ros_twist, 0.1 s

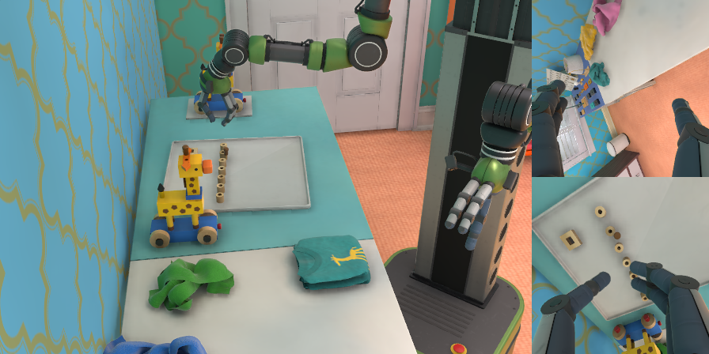R 327 -611 172, 0 1 -100, -29 96 1, 24, tips 0 -21 145, 12 20 146, -12 20 147. L 600 221 317, 75 0 -66, -66 0 -75, 126, tips 0 75 145, 12 -74 147, -12 -74 147. Base. Camera 1478 479 1029, -65 -52 -56, -61 79 -4

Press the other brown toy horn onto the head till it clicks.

right_twist: {linear: {x: -0.065, y: -0.033, z: -0.150}, angular: {x: -0.02, y: -0.05, z: -0.08}}
right_gripper: {position: 0.024}
right_thumb: {thumb_x: 0.000, thumb_y: 0.000, thumb_z: 0.000}
right_index: {index_x: 0.000, index_y: 0.000, index_z: 0.000}
right_middle: {middle_x: 0.000, middle_y: 0.000, middle_z: 0.000}
left_twist: {linear: {x: 0.000, y: 0.000, z: 0.000}, angular: {x: 0.00, y: 0.00, z: 0.00}}
left_gripper: {position: 0.126}
left_thumb: {thumb_x: 0.000, thumb_y: 0.000, thumb_z: 0.000}
left_index: {index_x: 0.000, index_y: 0.000, index_z: 0.000}
left_middle: {middle_x: 0.000, middle_y: 0.000, middle_z: 0.000}
cmd_vel: {linear: {x: 0.000, y: 0.000}, angular: {z: 0.00}}
